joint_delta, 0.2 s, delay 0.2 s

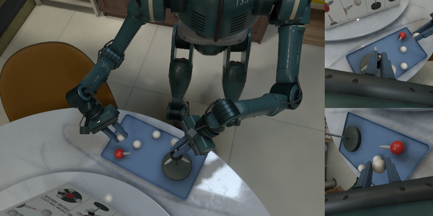R joints 16 33 10 101 -111 98 -6, 472 -306 84, 32 57 -76, 35 -82 -46, 29. L joints 54 5 -46 90 -131 77 -4, 534 -99 175, 35 -62 -70, -88 -48 -1, 9. Torso joints 333. Base. Camera 787 -62 967, -45 -11 -89, -12 99 -6

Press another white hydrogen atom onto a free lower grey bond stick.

R597529415389621514613471 L500500498500499500499491 B500500500
